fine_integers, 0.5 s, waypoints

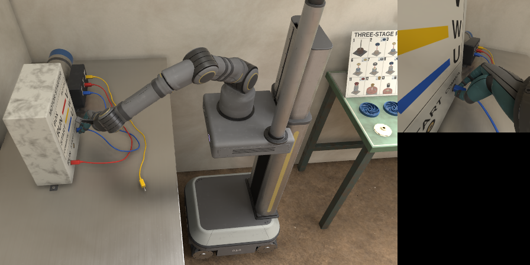R 630 100 55, 64 -1 -77, -1 -100 0, 2, tips 12 27 104, 13 47 106, 5 38 53. Base. Camera 357 981 943, -11 -68 -73, -99 12 4
62969,9978,5476,29505,-79,10671,235,1217,2743,10362,1349,4660,10554,518,3815,5301,0,0,0

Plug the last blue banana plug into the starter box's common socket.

63167,10056,5494,29538,-3,10729,0,1775,6090,8443,2144,1194,8156,516,3815,5312,44,-39,-2
